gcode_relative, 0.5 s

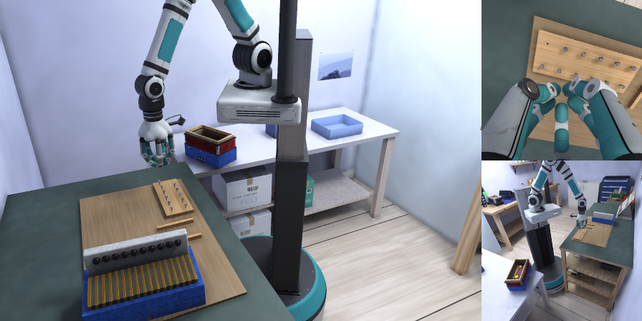R 347 312 980, -1 0 -100, 16 99 0, 16, tips 0 -16 147, 15 -5 146, 9 13 147, -10 13 147, -16 -5 147. Base. Camera -38 1352 1510, 10 -89 -44, -99 -10 -1

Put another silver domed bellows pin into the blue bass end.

G91 G1 X-1.5 Y1.2 Z0.1 A0.0 B0.0 C0.0 S15.4
M100 (base) 21.1 -34.7 -0.1
